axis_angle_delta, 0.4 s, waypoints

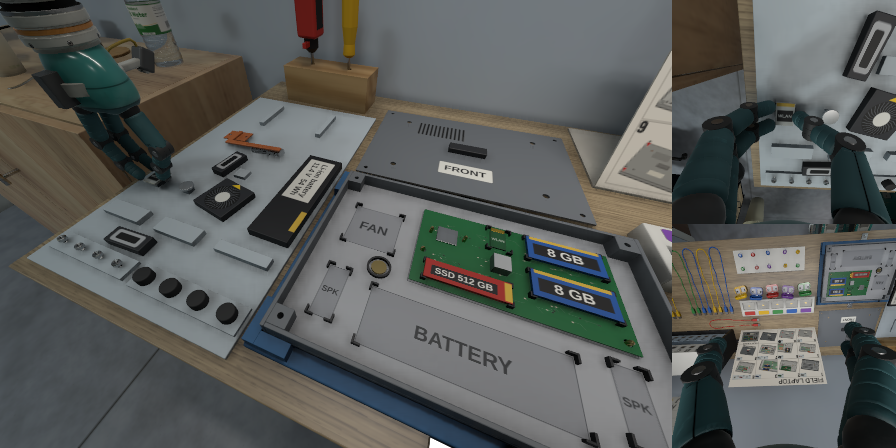R 398 -388 485, 0 0 -100, 0 100 0, 126, tips 0 -75 146, 12 74 147, -12 74 147. L 354 384 22, 0 0 -100, 1 -100 0, 18, tips 0 18 146, 12 -17 147, -12 -17 146. Base. Head 22 49. Camera 179 29 236, 61 24 -75, 37 -93 0

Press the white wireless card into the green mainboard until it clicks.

right position: 0.0 0.0 0.0; rotation: 0.84 -0.53 -0.07 0.1
left position: 0.0 0.0 0.0; gripper: 0.7; thumb: 0.0 -0.6 0.0; index: 0.0 0.6 0.0; middle: 0.0 0.6 0.0
base: 0.0 0.0 0.0
